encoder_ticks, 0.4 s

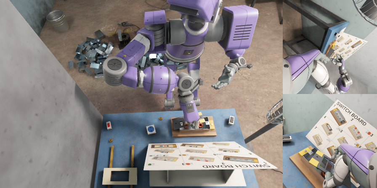R joints 131 37 -108 131 53 -72 89, 450 -40 940, -1 0 -100, 97 23 -1, 30, tips 16 16 108, 16 78 108, 6 45 63, -10 43 56. L joints -37 15 17 131 -38 57 -143, 214 158 952, 34 -63 70, -69 34 64, 96, tips 15 12 123, 21 -106 124, 4 -106 125, -13 -107 122. Torso joints 397. Base. Camera 758 -184 1732, -51 -10 -86, -1 99 -12
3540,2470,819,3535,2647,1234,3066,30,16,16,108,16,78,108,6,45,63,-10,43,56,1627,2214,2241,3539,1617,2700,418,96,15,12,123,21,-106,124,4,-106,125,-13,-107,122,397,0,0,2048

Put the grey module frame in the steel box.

3502,2344,829,3474,2641,1115,3249,15,16,25,106,17,68,106,6,45,62,-10,43,55,1627,2214,2240,3536,1616,2701,417,96,15,12,123,21,-106,124,4,-106,125,-13,-107,122,399,0,0,2048
